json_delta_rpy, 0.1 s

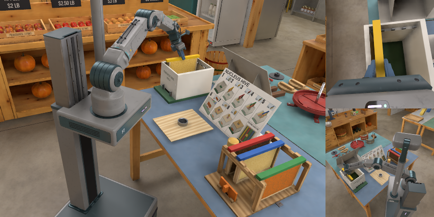R 129 756 985, 27 33 -90, 78 -63 0, 24. Base. Camera 671 -856 1668, -32 78 -54, 91 41 5

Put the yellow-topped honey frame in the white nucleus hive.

{"arm": {"position": {"x": 0.7, "y": 0.0, "z": -1.2}, "grip": 0.00}}
